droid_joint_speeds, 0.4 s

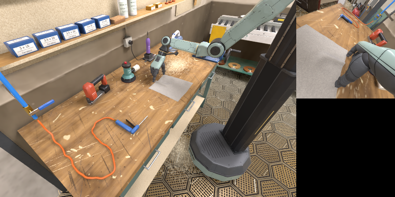R joints 39 29 65 33 -86 -77, 596 -279 948, -4 -3 -100, 79 61 -5, 73, tips 20 -7 149, 20 117 150, 8 52 90, -13 48 80. Torso joints 825. Camera 812 665 1593, -10 -73 -67, -99 16 -3

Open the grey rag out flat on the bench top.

[-0.04, -0.23, 0.41, -0.31, 0.15, 0.72, 0.41, -0.002, 0.014, 0.003, 0.000, -0.016, 0.003, 0.000, 0.000, -0.003, 0.000, 0.000, 0.000, 0.000]
